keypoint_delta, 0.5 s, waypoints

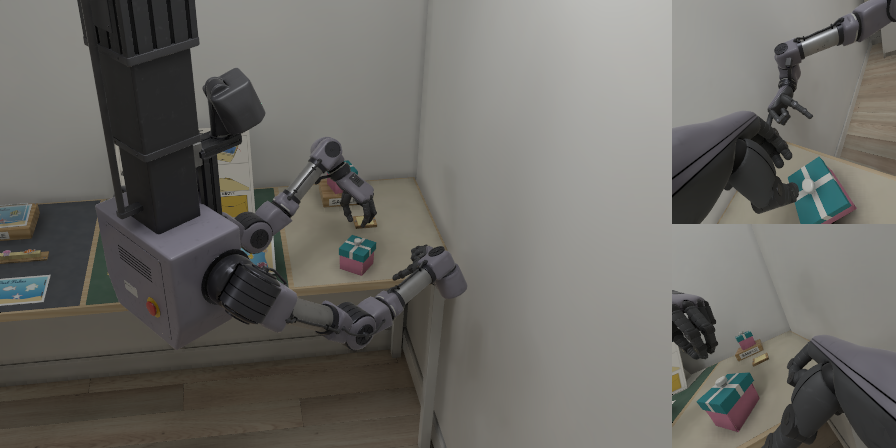R 196 1308 1806, -73 50 46, 46 -14 88, 77, tips 10 -16 121, 22 42 63, 5 111 125, -11 38 58, -27 36 54. L 67 1226 1892, 5 100 -1, -88 5 47, 28, tips 12 -21 124, 22 -66 126, 5 -62 124, -12 -43 55, -28 -40 51. Base. Camera 2187, 0 55 84, 100 0 0

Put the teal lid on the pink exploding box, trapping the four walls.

R500500500502500504498501496t500500500i500500500m500500500r500500500l500500500 L500492500504499497496500502t500499501i500499501m500500501r500500500l500500500 B500500500
